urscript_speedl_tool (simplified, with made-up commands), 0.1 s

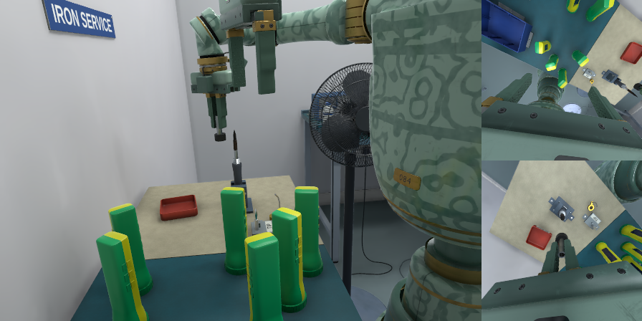R -65 159 793, 0 100 0, 81 0 -59, 12. L 11 41 484, 0 100 0, -29 0 96, 110. Base. Camera 400, -2 31 95, 100 7 0

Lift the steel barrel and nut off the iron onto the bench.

right: speedl(in_tool([-0.154, -0.038, 0.153, 0.03, 0.01, 0.03]), a=5)
right: rq_move(255)
left: speedl(in_tool([0.000, 0.000, 0.000, 0.00, 0.00, 0.00]), a=5)
left: rq_move(0)
set_base([0.000, 0.000, 0.00])
